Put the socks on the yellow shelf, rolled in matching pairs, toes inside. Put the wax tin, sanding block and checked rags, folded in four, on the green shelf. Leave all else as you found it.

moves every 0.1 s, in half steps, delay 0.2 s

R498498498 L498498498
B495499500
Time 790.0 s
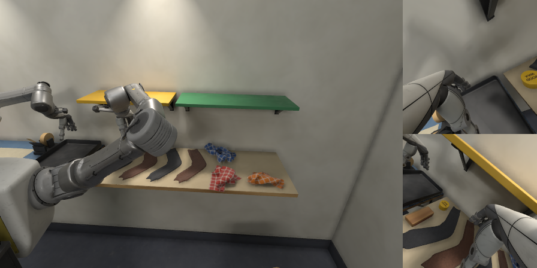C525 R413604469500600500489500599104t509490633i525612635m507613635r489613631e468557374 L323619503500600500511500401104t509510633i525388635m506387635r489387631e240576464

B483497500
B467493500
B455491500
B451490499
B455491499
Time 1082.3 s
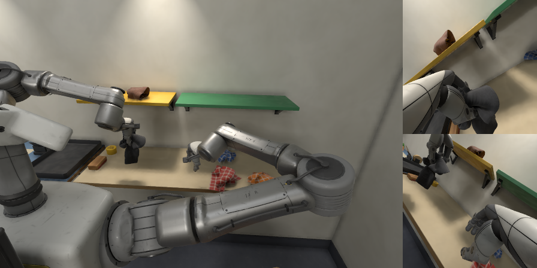C525 R493620436491595529470469590038t514524634i525578636m506578635r489579631e565568337 L424602454498596527508527404014t516466635i526437636m506436636r489443631e344534418

R496454497e502460502 L498454498e502460502
R498456498e502462502 L498456498e502460502
R498458498e502462502 L498460500e504460503
R498460498e501462504 L498460500e504460503
R498464498e501464504 L496466497e503464505
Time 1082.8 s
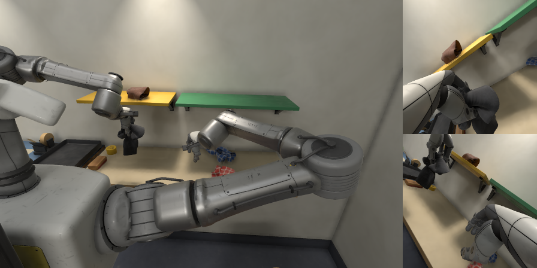C525 R493609436491595529470469590038t514524634i525578636m506578635r489579631e565557337 L424591454498596527508527404014t516466635i526437636m506436636r489443631e344523418

R498476498e503474507 L496476497e503474505
hold
hold
hold
hold
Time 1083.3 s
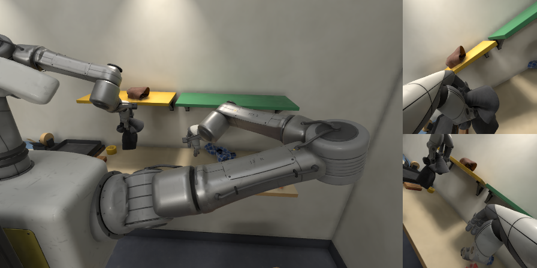C525 R493604436491595529470470590038t514524634i525578636m506578635r489579631e565549338 L424585454498596527508527404014t516466635i526437636m506436636r489443631e345515418

R496496497
hold
hold
L488484499
L478468499500502498500
L465452501500504498500
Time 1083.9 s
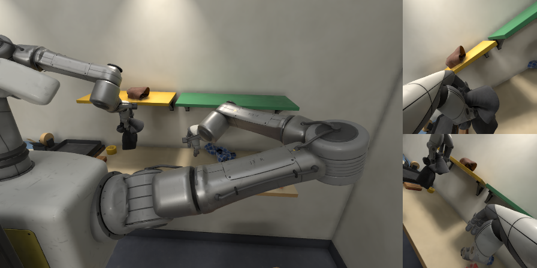C525 R493603436491595529470469590038t514524634i525578636m506578635r489579631e565549338 L424585454498596527508527404014t516466635i526437636m506436636r489443631e345515418

L456444503502504500500
L452436504502504500500
L452432504500504500500
L450430506500506500500
L448432505500506500500
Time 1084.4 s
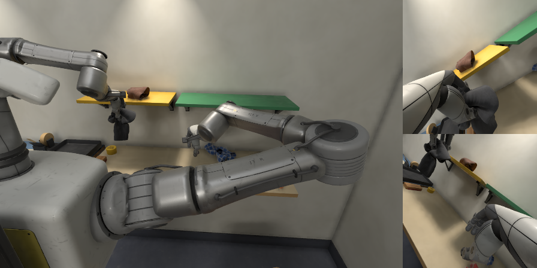C525 R493603436491595529470469590038t514524634i525578636m506578635r489579631e565549338 L414571455499596528505528404013t516466635i526437636m506436636r489443631e329511411

L449434508500504500500
L453440510500504500500
L455444517500506500500
L457446528500506500500
L456446544500506500500
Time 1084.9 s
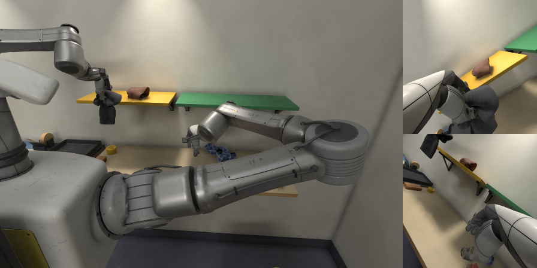C525 R493603436491595529470469590038t514524634i525578636m506578635r489579631e565549337 L402554458500596528500528404013t516466635i526437636m506436636r489443631e314510402

L457448556500506500500
L462454565500506500500e486510499
L467460569502504500500
L471472568502502498500
L478484567502502498500
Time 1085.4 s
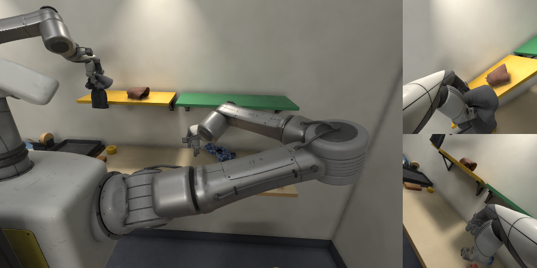C525 R493603436491595529470469590038t514524634i525578636m506578635r489579631e565549337 L392542470502596527495527404013t516466635i526437636m506436636r489443631e309513401

L483496570
L488500575500500500500
L489504580
L491506582500500500500
L492506576498500500500
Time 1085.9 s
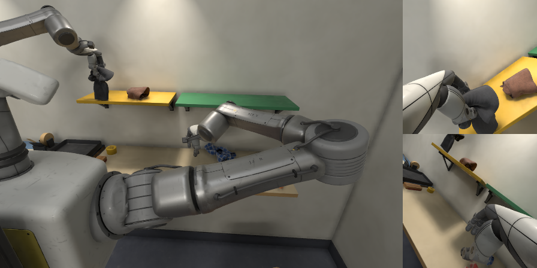C525 R493603436491595529470469590038t514524634i525578636m506578635r489579631e565549337 L387538492502596526493526404013t516466635i526437636m506436636r489443631e313517408

L494506568
L496504556500500500500
L495502542
L498500520
hold
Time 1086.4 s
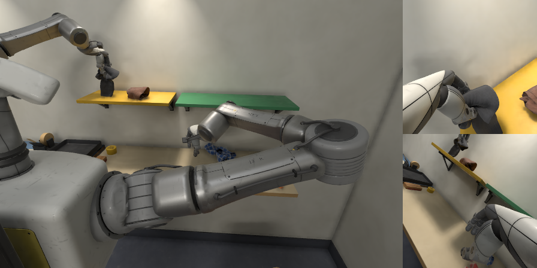C525 R493603436491595529470469590038t514524634i525578636m506578635r489579631e565549337 L386540509502597524493524403013t516466635i526437636m506436636r489443631e321521415

hold
hold
hold
hold
L497496505
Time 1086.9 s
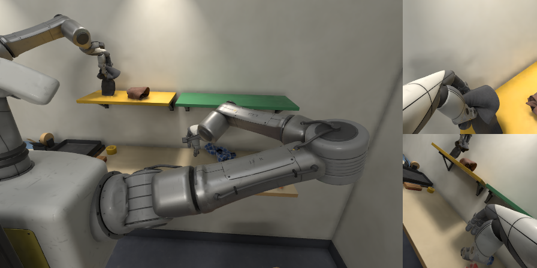C525 R493603436491595529470469590038t514524634i525578636m506578635r489579631e565549337 L386540512502597525493525403013t516466635i526437636m506436636r489443631e322522416

L497492514502500500500
L497488522504500499500
L497486524506500499500
L498490520
L497494514
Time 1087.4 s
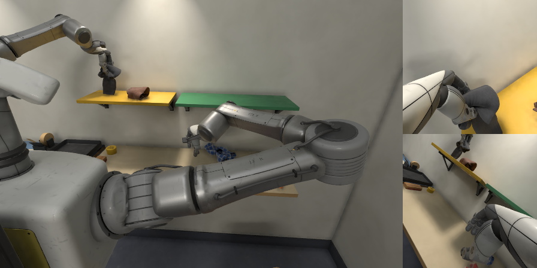C525 R493603436491595529470469590038t514524634i525578636m506578635r489579631e565549337 L385539517502596527493527404013t516466635i526437636m506436636r489443631e325522418

L496500507
L498506500
L497512495
L497516495498500500500
L496518489494500501500
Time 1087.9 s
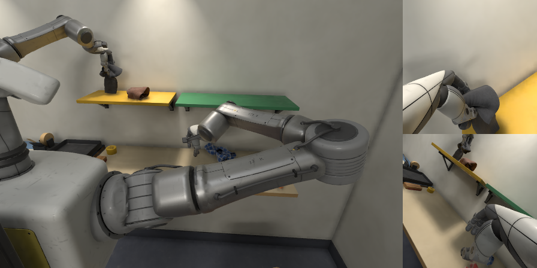C525 R493603436491595529470469590038t514524634i525578636m506578635r489579631e565549337 L386540519502596527493527404013t516466635i526437636m506436636r489443631e326523419

L495516483492500500500
L495514474490500500500
L496516471485500501500
L496518469484500501500
L496518472484500501500
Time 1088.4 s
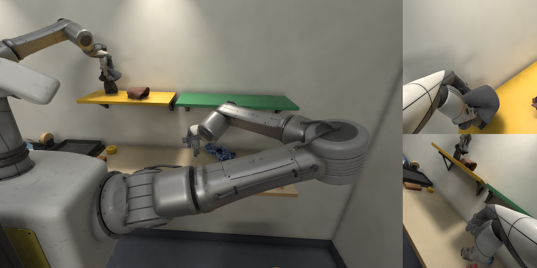C525 R493603436491595529470469590038t514524634i525578636m506578635r489579631e565549337 L385545514502598519493519402013t516466635i526437636m506436636r489443631e325524419

L496520472482500500500
L497520475481500502500
L496518479484500501500
L497512483487500501500
L496506489
